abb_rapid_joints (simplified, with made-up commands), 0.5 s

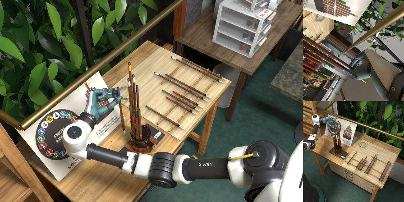R joints 48 11 55 -84 -101 -13, 466 -480 360, -81 -58 1, 58 -81 -3, 4, tips 15 38 124, 23 57 125, 6 57 125, -10 43 56, -22 41 51. Torso joints 360. Base. Camera 272 186 1136, 7 -64 -76, -99 -11 0
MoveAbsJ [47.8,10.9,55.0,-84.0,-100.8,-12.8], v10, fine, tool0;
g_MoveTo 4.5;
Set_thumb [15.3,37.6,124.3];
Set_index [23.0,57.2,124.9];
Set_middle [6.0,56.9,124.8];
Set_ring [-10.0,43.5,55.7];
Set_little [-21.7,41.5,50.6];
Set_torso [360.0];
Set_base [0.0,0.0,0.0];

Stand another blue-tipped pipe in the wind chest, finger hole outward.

MoveAbsJ [43.9,12.9,59.3,-83.4,-100.2,-15.3], v50, fine, tool0;
g_MoveTo 0.0;
Set_thumb [16.6,49.7,120.3];
Set_index [21.8,50.6,122.3];
Set_middle [5.8,51.4,122.3];
Set_ring [-10.1,43.7,55.5];
Set_little [-21.2,41.0,51.4];
Set_base [0.0,0.1,0.0];
